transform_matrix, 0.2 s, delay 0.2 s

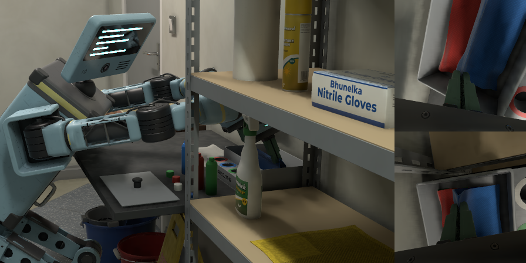R 777 -191 90, 40 -11 -91, -85 -41 -32, 3. L 712 -11 88, 43 4 -90, -83 -37 -41, 3. Base. Camera 536 -1976 576, 0 98 -22, 100 0 1
right matrix: 0.336 -0.855 0.396 0.777 -0.906 -0.408 -0.113 -0.191 0.258 -0.321 -0.911 0.090; gripper: 0.003
left matrix: 0.348 -0.834 0.429 0.712 -0.930 -0.365 0.045 -0.011 0.119 -0.414 -0.902 0.088; gripper: 0.003
base: 0.000 0.000 0.000

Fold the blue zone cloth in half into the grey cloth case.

right matrix: 0.337 -0.808 0.483 0.799 -0.905 -0.419 -0.069 -0.183 0.258 -0.414 -0.873 0.069; gripper: 0.000
left matrix: 0.348 -0.806 0.478 0.735 -0.922 -0.388 0.017 -0.003 0.171 -0.447 -0.878 0.068; gripper: 0.000
